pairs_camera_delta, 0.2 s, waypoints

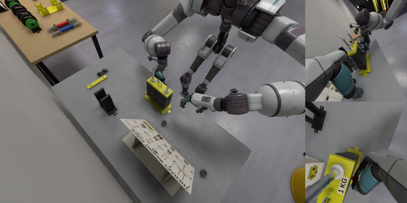R 70 -87 937, 34 94 3, -38 11 92, 7, tips 21 39 153, 24 76 155, 9 55 78. L 226 34 810, -18 42 89, 89 46 -3, 66, tips 22 -15 153, 30 -101 154, 5 -102 155. Base. Camera 881, 3 -50 -87

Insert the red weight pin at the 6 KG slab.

R: position x=-1 y=+0 z=+0 rotation rx=-0.1 ry=+0.0 rz=+0.1 grip=-7 thumb thumb_x=+1 thumb_y=+5 thumb_z=-1 index index_x=+0 index_y=-5 index_z=-1 middle middle_x=+0 middle_y=+0 middle_z=+1 | L: position x=+0 y=+0 z=+0 thumb thumb_x=+0 thumb_y=+1 thumb_z=+0 index index_x=+0 index_y=+0 index_z=+0 middle middle_x=+0 middle_y=+1 middle_z=+0
